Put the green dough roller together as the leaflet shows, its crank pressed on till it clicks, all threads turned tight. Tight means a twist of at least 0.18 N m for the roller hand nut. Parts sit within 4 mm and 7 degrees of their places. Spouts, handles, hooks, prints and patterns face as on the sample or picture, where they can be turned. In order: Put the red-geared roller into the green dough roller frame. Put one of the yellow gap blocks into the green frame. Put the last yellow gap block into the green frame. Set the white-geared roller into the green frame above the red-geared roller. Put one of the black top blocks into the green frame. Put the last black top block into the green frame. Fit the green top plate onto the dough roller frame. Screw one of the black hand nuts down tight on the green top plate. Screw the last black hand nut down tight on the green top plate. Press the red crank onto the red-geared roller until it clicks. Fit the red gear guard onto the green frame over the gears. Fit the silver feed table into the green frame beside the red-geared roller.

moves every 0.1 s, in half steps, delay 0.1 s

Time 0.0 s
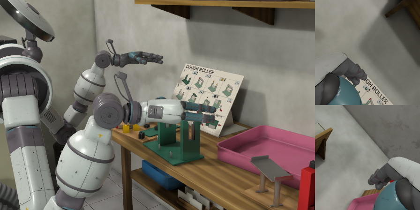C516 R521583518562526574577495437119t521486652i530630654m506630655e411673496 L490581727583510445445496417119t521513652i530370654m506370654e369674727

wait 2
R500496500 L500502500
R500492500e497490495 Le493496495
R500486500e495484495
R498484500e495482495 Le487492490
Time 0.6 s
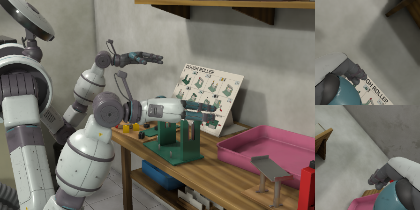C516 R521582518562526574577495437119t521486652i530630654m506630655e411672496 L490581727583510445445496417119t521513652i530370654m506370654e369674727

R498482500e497480495 Le487492490
R500478500e499476496 Le484490488
R500472500e498472498 L500502500e482488485
R500470500e498470498 Le478486483
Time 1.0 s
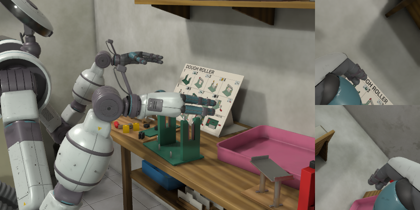C516 R521577518562526574577495437119t521486652i530630654m506630655e410668495 L490581727583510445445496417119t521513652i530370654m506370654e366672725

R500468500e498468498 Le476484483
R500464500e500466498 L500502500e476480483
R500462500e500464498 Le474478482
R500460500e500460500 Le473476480
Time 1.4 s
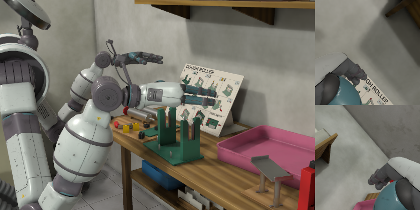C516 R521570518562526574577495437119t521486652i530630654m506630655e410661494 L490581727583510445445496417119t521513652i530370654m506370654e361668721

R500458500e498458500 Le473474480
R500456500e500458500 Le471474478
R500454500e502456500 L500504500e471472478
R500452500500500498500e502456500 Le471470478
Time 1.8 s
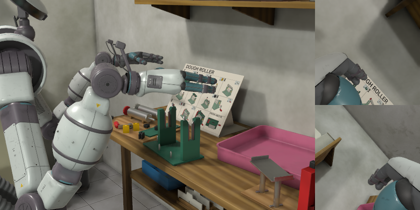C516 R521561518562526574577495437119t521486652i530630654m506630655e410652494 L490581727583510445445496417119t521513652i530370654m506370654e356663717

R500452500e502454500 Le473470480
R500452500e504454499 Le473468480
R500450500e504452499 Le473466480
R500450500e504452501 Le473464480
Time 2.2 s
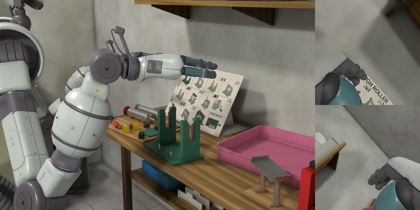C516 R521549518562525574577495437119t521486652i530630654m506630655e411640494 L490582727583510445445496417119t521513652i530370654m506370654e348655712

R498452500e502454502 Le473464480
R498456500e501456506 Le472462482
R500456500e499456508 Le472460482
R500456500e497456510 Le472458482
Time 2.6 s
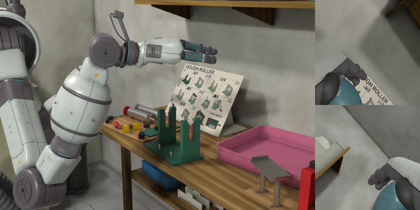C516 R520539518562525574577495437119t521486652i530630654m506630655e412630495 L490582727583510445445496417119t521513652i530370654m506370654e342647708

R500458500e497456510 Le474456482
R500462500e494460511 Le474456482
R500464500e492460513 Le476456484
R500466498e490462515 Le476454486
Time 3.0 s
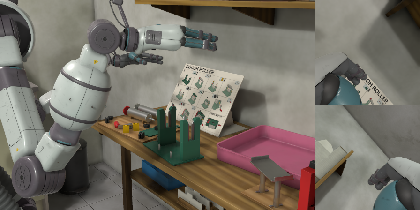C516 R520532518562525574577495437119t521486652i530630654m506630655e411624496 L490582727583510445445496417119t521513652i530370654m506370654e338640705

R500472500e492466513 L498500500e479460489
R500476500e494472511 L498500500e485468492
R500480500e497478506 L500502500e489474494
R500480500e499478504 Le494478497
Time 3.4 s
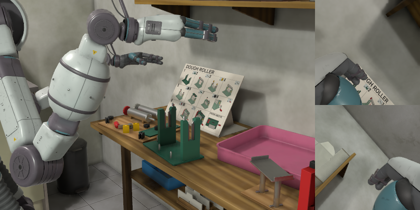C516 R520526518562525574577495437119t521486652i530630654m506630655e410617499 L490582727583510445445496417119t521513652i530370654m506370654e334632703

R502486500e499482504 L500496500e494482497
R502490500e499488504 Le496486497
R500494500500500502500e500490502 L500494500
R500498500
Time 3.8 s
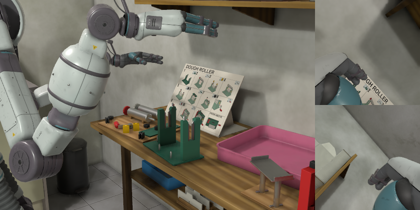C516 R521524518562526574577495437119t521486652i530630654m506630655e409613500 L490582727583510445445496417119t521513652i530370654m506370654e332628702

R500498500 L500496500
hold
hold
hold
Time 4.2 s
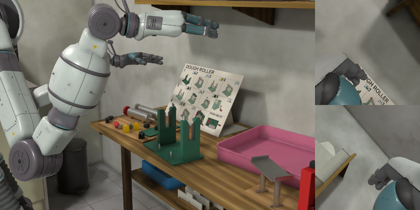C516 R521524518562526574577496437119t521486652i530630654m506630655e409612500 L490582727583510445445496417119t521513652i530370654m506370654e332627702

R500498500
E509503
E527509
E545515
E547516
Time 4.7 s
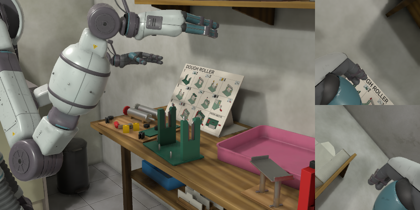C516 R521524518562526574577496437119t521486652i530630654m506630655e409612500 L490581727583510445445496417119t521513652i530370654m506370654e332627702

hold
hold
hold
hold
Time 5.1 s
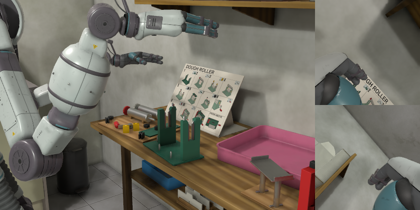C516 R521524518562526574577496437119t521486652i530630654m506630655e409612500 L490581727583510445445496417119t521513652i530370654m506370654e332627702

hold
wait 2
R503506503492498497500 L495504496507500505500t500498501i500502501m500503500
R506514508483494494500 L490512492513500511500t500494501i500506501m500506500
R509520512473492493500 L483520488521502518500t500491501i500509501m500509500
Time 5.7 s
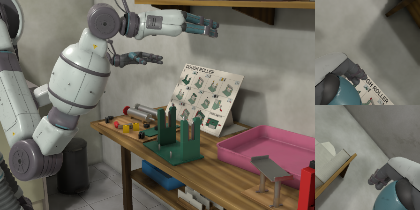C516 R521524518562527574578494437119t521486652i530630654m506630655e409612500 L489582726583512445445497417119t521513652i530371654m506370654e332627702

R512524515467490491500 L478526484526502522500t500490501i500510500m500511500
R513526517465488490500 L474528483527502524500t500490500i500510500m500511500
R513528517466488488500 L476530483527502524500t500489500i500510500m500511500
R513528517466488488500 L478528484530502523500t500489500i500510500m500511500
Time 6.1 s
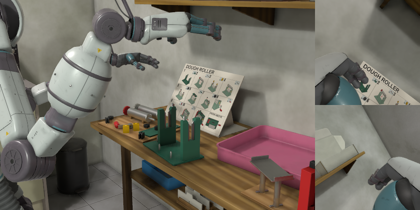C516 R524531522558542570581474448119t521486652i530630654m506630655e404611494 L484589723578536449444504417095t522500653i530385655m506384654e327626706

R513530517465488490500 L477530481529502525500t500489500i500511500m500511500
R511530517465488490500 L477530481529500525500t500489500i500511500m500511500
R510528518466488488500 L478528479529502525500t500490500i500511500m500511500
R513528517466488488500 L479530482527502524500t500491500i500504500m500505500
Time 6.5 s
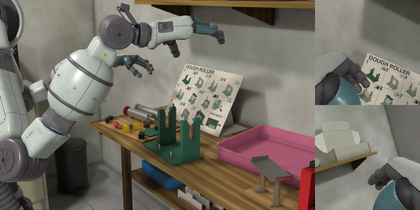C516 R526537525556554563583456465119t521486652i530630654m506630655e400608487 L479596720570558459442511419068t522487653i530398655m506398654e324624710

R512528519465488490500 L479528480527502524500t500498500i500505500m500505500
R512530519465488490500 L479532480529502525500t500498500m500503500
R512530519465488490500 L479530480529502525500t500501500i500501500m500501500
R512530519465488490500 L479532480527502524500t500493499i500505499m500502499
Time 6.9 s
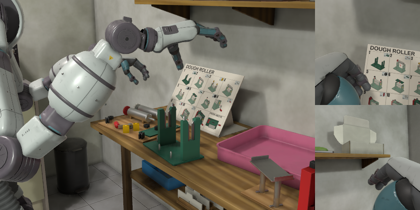C516 R528543528555564554581444482119t521486652i530630654m506630655e398605483 L475603717559575470440517422057t522482653i530404655m506404655e324622713

R512530519465488490500 L479532480527502524500t500499500i500501500m500501500
R512530519464488487500 L478532479529502525500t500498500i500502500
R510530518466488488500 L479532480529500525500i500499500e511490517
R510530518465488490500 L480534478527500524500
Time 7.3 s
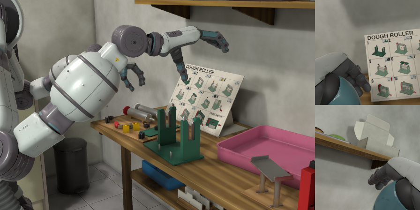C516 R532551532557573539576436508119t521486652i530630654m506630655e397598475 L469611713543590489435522427053t522479653i530406655m506405654e325620716

R510530518467488491500 L480534478527502524500i500499500
R509524516473492493500 L480536478527502524500
R507518511481494493500 L481532481528502523500
R504508506491496497500 L484524484523502519500
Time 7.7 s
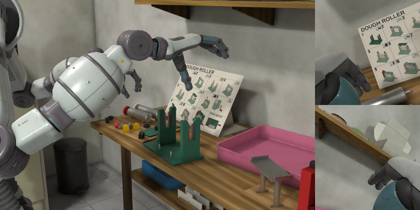C516 R534556535559576527571435527119t521486652i530630654m506630655e397593470 L464619709527596508431525433053t522479653i530405655m506405654e328620717

L488518487514500513500
L494510494507500509500
hold
hold
